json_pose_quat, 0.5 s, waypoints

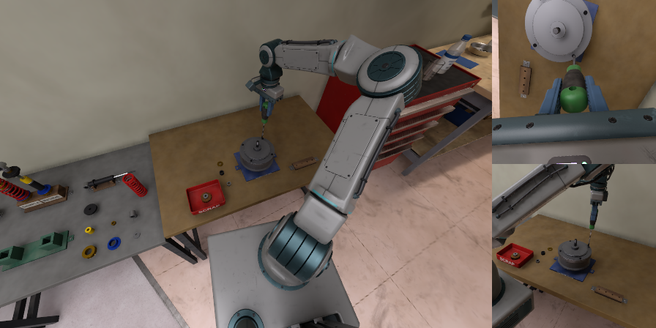R 589 -80 272, 0 2 -100, 87 50 1, 31. Base. Head -12 55. Camera -8 135 797, 55 -12 -82, -22 -98 0
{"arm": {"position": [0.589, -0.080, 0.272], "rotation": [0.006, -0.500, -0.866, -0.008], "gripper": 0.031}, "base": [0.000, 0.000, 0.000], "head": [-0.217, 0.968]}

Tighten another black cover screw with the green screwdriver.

{"arm": {"position": [0.589, -0.080, 0.267], "rotation": [0.003, -0.907, -0.421, -0.001], "gripper": 0.022}, "head": [-0.216, 0.968]}
